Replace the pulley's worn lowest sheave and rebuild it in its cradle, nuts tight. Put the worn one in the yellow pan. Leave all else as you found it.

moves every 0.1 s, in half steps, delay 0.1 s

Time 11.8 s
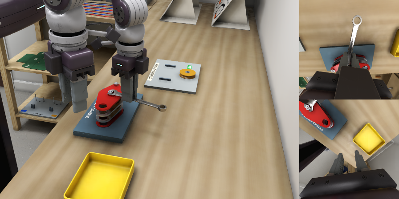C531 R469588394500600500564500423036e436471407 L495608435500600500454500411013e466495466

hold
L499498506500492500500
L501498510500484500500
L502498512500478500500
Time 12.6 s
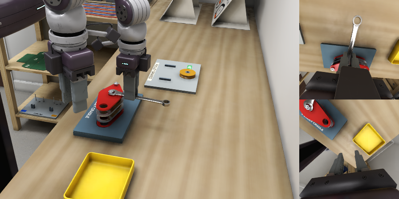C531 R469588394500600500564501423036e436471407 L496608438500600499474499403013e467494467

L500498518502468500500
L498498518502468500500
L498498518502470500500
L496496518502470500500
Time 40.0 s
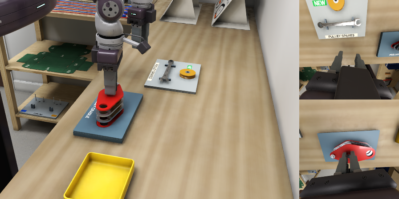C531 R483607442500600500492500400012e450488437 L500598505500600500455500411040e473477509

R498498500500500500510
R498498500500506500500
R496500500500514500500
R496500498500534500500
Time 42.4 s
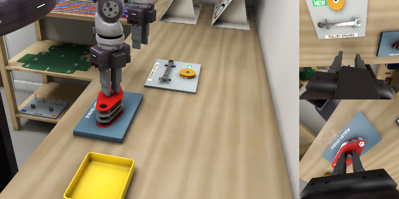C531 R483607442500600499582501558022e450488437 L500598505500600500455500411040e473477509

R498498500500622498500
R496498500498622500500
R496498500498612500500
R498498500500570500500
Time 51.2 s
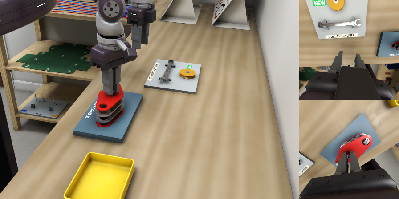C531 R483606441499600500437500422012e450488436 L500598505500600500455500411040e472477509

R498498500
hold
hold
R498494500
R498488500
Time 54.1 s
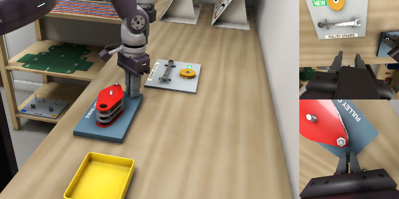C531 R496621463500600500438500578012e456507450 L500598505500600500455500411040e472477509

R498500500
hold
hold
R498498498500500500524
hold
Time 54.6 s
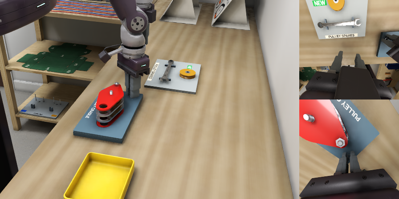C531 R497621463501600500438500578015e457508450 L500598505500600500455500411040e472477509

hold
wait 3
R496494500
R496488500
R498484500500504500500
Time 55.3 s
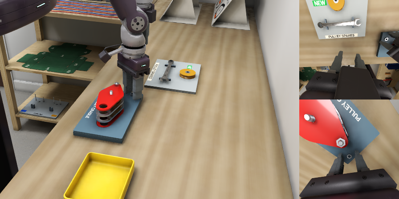C531 R497621463501600500438500578036e457508450 L500598505500600500455500411040e472477509

R498482500500526500500
R498480498500552500500
R498476498500580500500
R498470500500598500500
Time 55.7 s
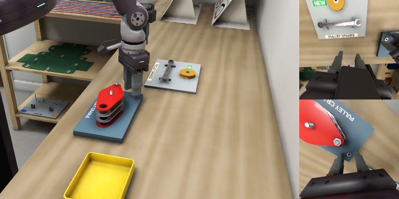C531 R497618463501600500454500589036e456505450 L500598505500600500455500411040e472477509

R496466500498606500500
R498460500498606500500
R496456498500606500500
R495454495500608500500
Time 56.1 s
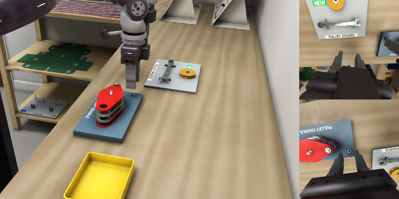C531 R497611463501600499528500596036e454499450 L500598505500600500455500411040e472477509

R485458488500608500500
R476464481500608500500
R471476476500608502500
R469488476498606502500
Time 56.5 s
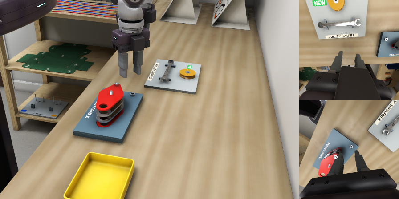C531 R494602461500600500588500547036e451491448 L500598505500600500455500411040e472477509

R468494478498606500500
R474494481498606500500
R478494481500608500500
R482496486500604500500
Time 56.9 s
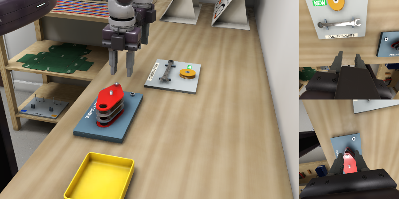C531 R488600457500600500595500470036e448487445 L500598505500600500455500411040e472477509

R485496488498592500500
R489498493498570500500
R493498495500540500500
hold
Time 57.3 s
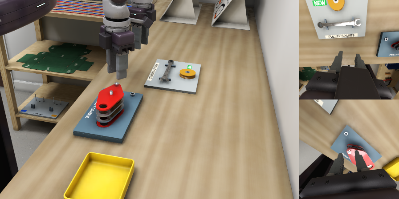C531 R486600454500600500557500418036e447485444 L500598505500600500455500411040e472477509

R498498500500502500500
hold
hold
hold
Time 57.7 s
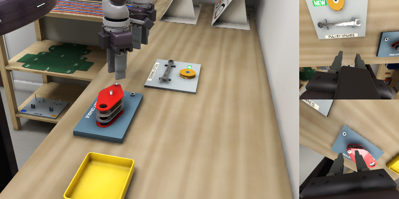C531 R486600454500600500552500414036e447485444 L500598505500600500455500411040e472477509

hold
R498510498500500500488
R498522498
R498526498
R496526498
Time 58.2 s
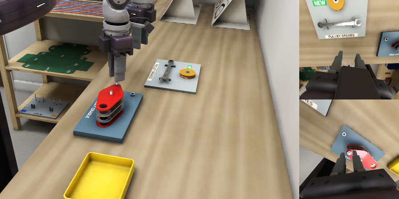C531 R486603454499600500552500414024e448487444 L500598505500600500455500411040e472477509

R496522498
R498516500
hold
hold
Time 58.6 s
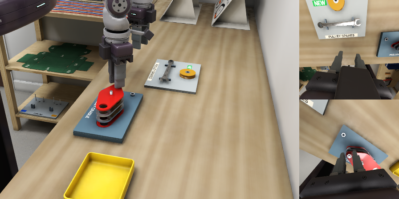C531 R486607454499600500552500414024e450491444 L500598505500600500455500411040e472477509

hold
R496500498500494500476
R498500498500486500500
R498498498500466500500
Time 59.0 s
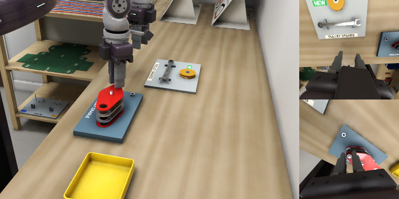C531 R486608454499600500554500416012e450491444 L500598505500600500455500411040e472477509

R498498500500442500500
R498498500502416500500
R498498500502398500500
R498498500502388500500
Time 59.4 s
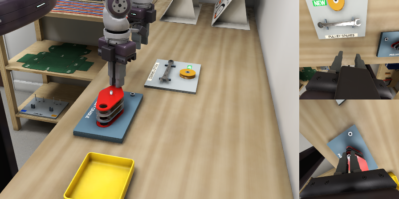C531 R486608454499600500587500451012e450491445 L500598505500600500455500411040e472477509

R498498500502386500500
R498498498502386500500
R498498498502386500500
R498498500502384500500
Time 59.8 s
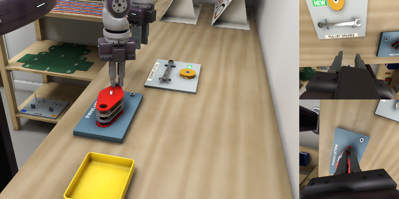C531 R486608454500600499594500533012e450491445 L500598505500600500455500411040e472477509

R498498500502386500500
R498498500502386500500
R498498500502388500500
R498498500502386500500
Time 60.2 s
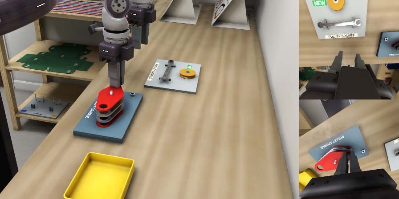C531 R486607454501600499539500592012e450491445 L500598505500600500455500411040e472477509

R498498500502384502500e508498499 Le498500500
R498498500502386502500
R498498500502386500500
R498498500502386500500
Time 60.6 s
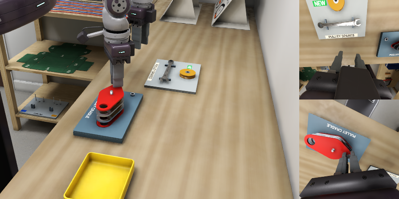C531 R486607454500600500456500590012e451490445 L500598505500600500455500411040e472477509

R498498500502386500500
R498498500502386500500
R498498500502388500500
R498498500502388500500
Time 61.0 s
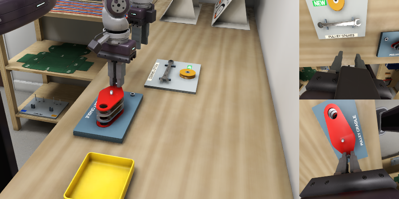C531 R486607454500600500404500527012e451490444 L500598505500600500455500411040e472477509

R498498500502384500500
R498498500500384500500
R496498500500386500500
R496498500502384500500
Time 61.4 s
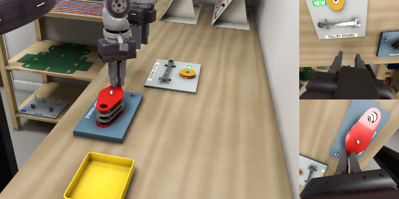C531 R486607454500600500416500446012e451490444 L500598505500600500455500411040e472477509

R496498500502386500500
R498498500500386500500
R498498500500394500500
R498498500500432500500
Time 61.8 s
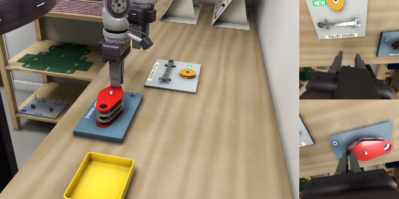C531 R486607454500600500484500401012e451490445 L500598505500600500455500411040e472477509

hold
R498498498500496500500
hold
hold
R498498500500506500510
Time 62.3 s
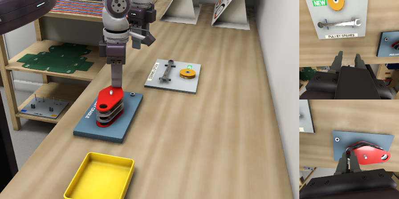C531 R486607454500600500504500400012e451490444 L500598505500600500455500411040e472477509

R498498500500514500500
R498498500500534500500
R496498498500558500500
R496498498500588500500
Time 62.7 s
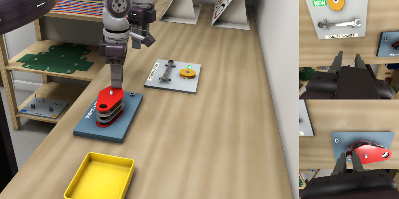C531 R486607454500600500492500400022e450490445 L500598505500600500455500411040e472477509

R496498500498610500500
R498498500498618502500
R498498500500620500500
R498500498500620500500
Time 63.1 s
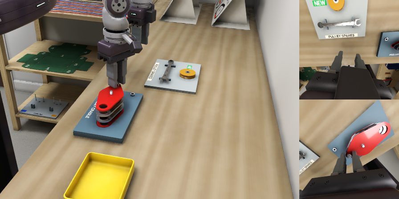C531 R486607454500600500426500433022e450490445 L500598505500600500455500411040e472477509

R498498498498620500500
R498498500498622500500
R496498500498622500500
R496498500500622500500
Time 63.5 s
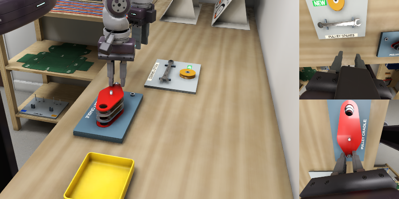C531 R486607454500600500401500515022e450490444 L500598505500600500455500411040e472477509

R498498500500620500500
R498500498498622500500
R498500498498624500500
R498498500500624500500
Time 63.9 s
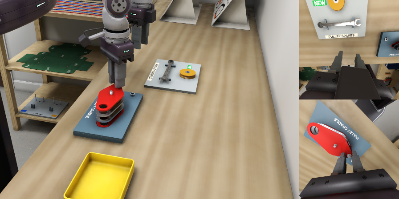C531 R486607454500600500450500587022e450490445 L500598505500600500455500411040e472477509

R496498500500622500500
R496498498498622500500
R498498498498622500500
R498498500498622500500
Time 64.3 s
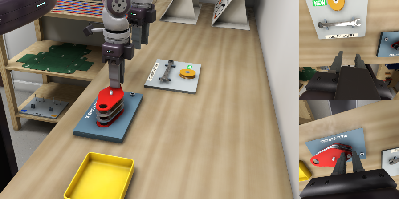C531 R486607454500600500537500593022e450490445 L500598505500600500455500411040e472477509

R498498500498622498500
R496498500500622498500
R496498500500622500500
R498498498500620500500
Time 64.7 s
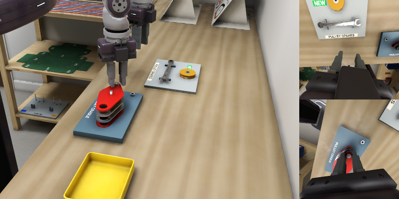C531 R486607454500600500596500528022e450490445 L500598505500600500455500411040e472477509

R498498498498612500500
R496498500498570500500
R498498500500528500500
hold
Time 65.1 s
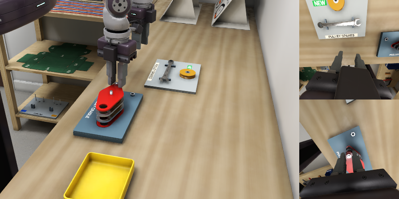C531 R486607454499600500590500456022e450490445 L500598505500600500455500411040e472477509

hold
R496500500500492500478
R496500500500484498500
R498498500500466498500
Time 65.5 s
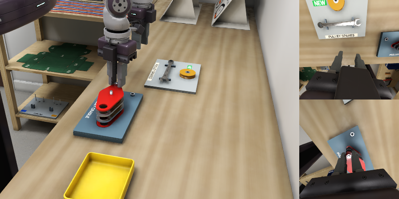C531 R486607454499600500589501455012e451491444 L500598505500600500455500411040e472477509

R498498500500442500500
R498498500500414500500
R498498498502390500500
R498498498502380500500
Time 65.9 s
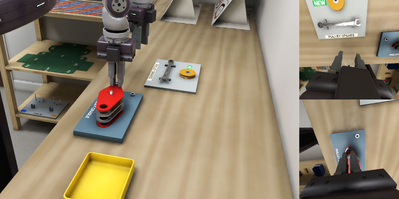C531 R486607454500600499600500494012e450490445 L500598505500600500455500411040e472477509

R498498498502378500500
R498498498500378500500
R498498498500378500500
R498498498502378500500
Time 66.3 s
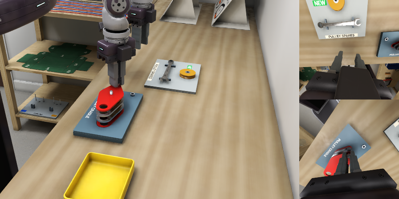C531 R486607454500600500567500574012e450490444 L500598505500600500455500411040e472477509

R498498498502378500500
R498498498502380500500
R498498500502376500500
R498498500502378500500
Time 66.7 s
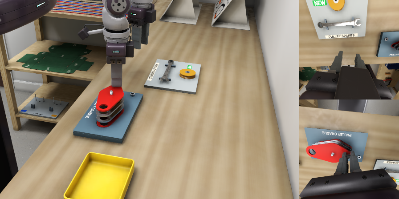C531 R486607454500600500483500599012e450490444 L500598505500600500455500411040e472477509

R498498500502378500500
R498498498502380500500
R498498498502380500500
R496500498502378500500
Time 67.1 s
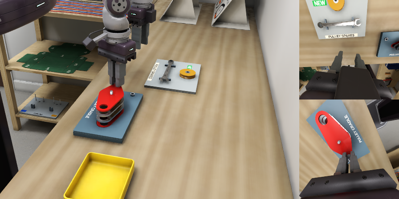C531 R486607454500600500412500548012e450490444 L500598505500600500455500411040e472477509

R496500498502378498500
R496500498502380500500
R498498498502378500500
R498498498502380500500
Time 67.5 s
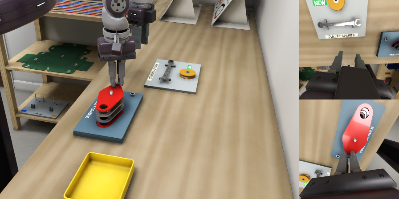C531 R486607454500600500408500461012e450490444 L500598505500600500455500411040e472477509

R498498498500380500500
R496498498500378500500
R496498498502386500500
R498498498502426500500
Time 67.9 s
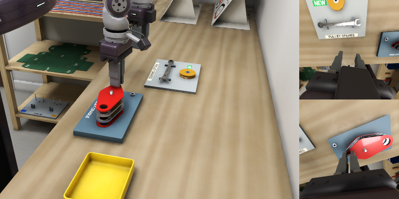C531 R486607454500600500472500404012e450490444 L500598505500600500455500411040e472477509

R498498498500474500500
hold
hold
R498498498500506500510
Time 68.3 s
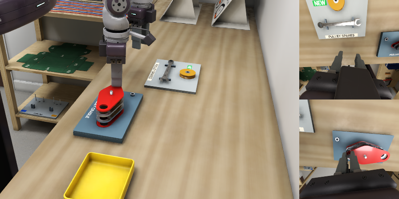C531 R486607454500600500504500400012e450490444 L500598505500600500455500411040e472477509

R498498498500516500500
R496500498500536500500
R496500500500558500500
R496498500498586500500
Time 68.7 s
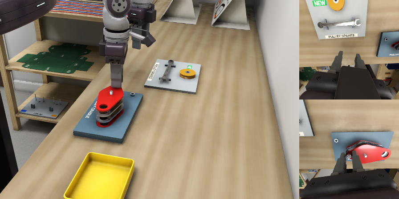C531 R486607454500600500491500400022e450490444 L500598505500600500455500411040e472477509

R498498500498608500500
R498498500500618500500
R498498500500622500500
R498498498498620500500
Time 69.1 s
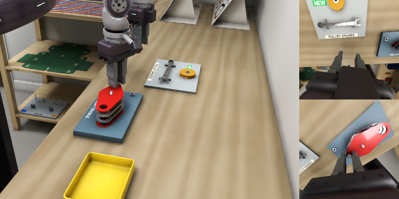C531 R486607454500600501426500433022e450490444 L500598505500600500455500411040e472477509

R498498498498620500500
R496498500498622500500
R496498500498622500500
R498498500500622500500
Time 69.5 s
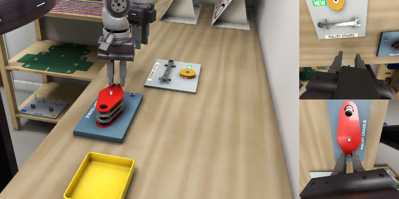C531 R486607454500600500401500515022e450490444 L500598505500600500455500411040e472477509

R498498500500622500500
R498500498498620500500
R498500498498622500500
R498498500500622500500
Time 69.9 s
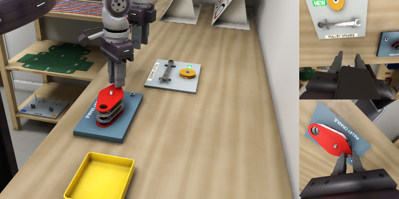C531 R486607454500600500450500587022e450490444 L500598505500600500455500411040e472477509

R496498500500622500500
R496498500498622500500
R498498500498622500500
R498498500498622498500
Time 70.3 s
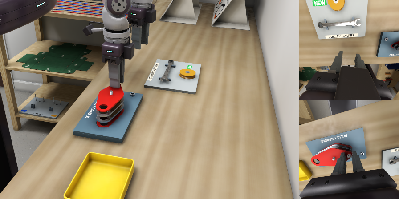C531 R486607454500600500537501593022e450490444 L500598505500600500455500411040e472477509

R498498498500620498500
R496498498500620500500
R496498498500622500500
R498498500498624500500
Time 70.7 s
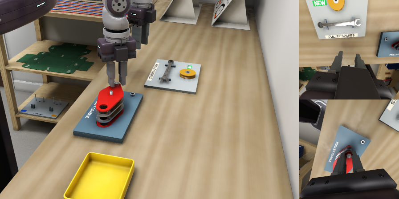C531 R486607454500600500596500529022e450490444 L500598505500600500455500411040e472477509

R498498500498614500500
R498500500500572500500
hold
hold
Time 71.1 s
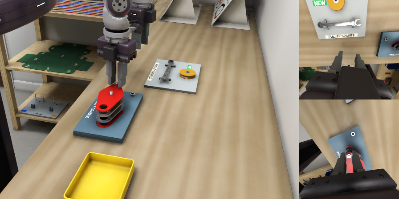C531 R486607454499600500589501455022e450490444 L500598505500600500455500411040e472477509

hold
R496498500500494500478
R496498500500486500500
R498498500500466500500
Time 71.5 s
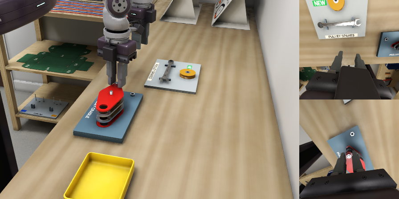C531 R486607454499600500589501455016e450491444 L500598505500600500455500411040e472477509

R498498498500442498500
R498498498500414498500
R498498498502390500500
R498498498502380500500
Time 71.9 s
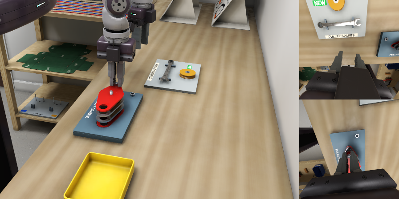C531 R486607454500600500600500494012e450490444 L500598505500600500455500411040e472477509

R498498500502378500500
R498498500502380500500
R498498500502376500500
R496498498502376500500
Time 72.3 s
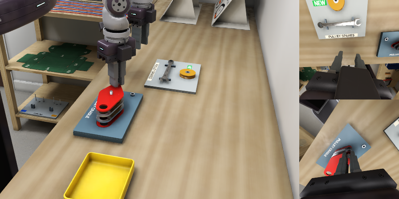C531 R486607454500600499567500574012e450490444 L500598505500600500455500411040e472477509

R496498498502378500500
R498498498502380500500
R498498498502380500500
R498498498502378500500
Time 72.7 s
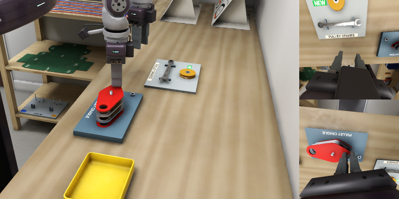C531 R486607454500600500484500599012e450490444 L500598505500600500455500411040e472477509

R496498500502378500500
R496498498502378500500
R496498498502378500500
R498498498502378500500
